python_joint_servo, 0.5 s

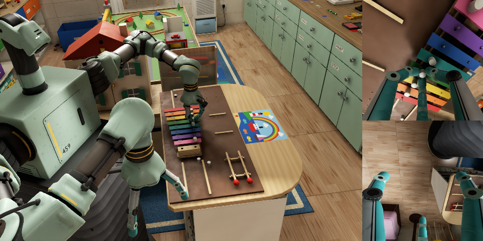R joints 103 35 -77 111 -121 132 120, 428 -147 298, 0 0 -100, 0 100 0, 142, tips 0 -82 147, 71 41 147, -71 41 147. L joints 105 95 -119 119 -126 94 -97, 299 495 65, 0 0 -100, -6 -100 0, 14, tips 0 15 145, 12 -9 145, -13 -8 146. Torso joints 338. Base. Camera 701 -541 863, -33 74 -59, 93 35 -7
right.servo_j([1.802, 0.619, -1.348, 1.935, -2.108, 2.312, 2.099])
right.gripper.move(0.142)
right.move_thumb(0.000, -0.082, 0.147)
right.move_index(0.071, 0.041, 0.147)
right.move_middle(-0.071, 0.041, 0.147)
left.servo_j([1.839, 1.662, -2.078, 2.081, -2.202, 1.644, -1.688])
left.gripper.move(0.014)
left.move_thumb(0.000, 0.015, 0.145)
left.move_index(0.012, -0.009, 0.145)
left.move_middle(-0.013, -0.008, 0.146)
torso.move(0.338)
base.move(0.000, 0.000, 0.000)

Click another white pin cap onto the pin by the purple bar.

right.servo_j([1.801, 0.621, -1.348, 1.934, -2.108, 2.311, 2.098])
left.servo_j([1.835, 1.475, -2.024, 2.142, -2.158, 1.674, -1.472])
left.gripper.move(0.018)
left.move_thumb(0.000, 0.017, 0.145)
left.move_index(0.015, -0.009, 0.146)
left.move_middle(-0.015, -0.009, 0.146)
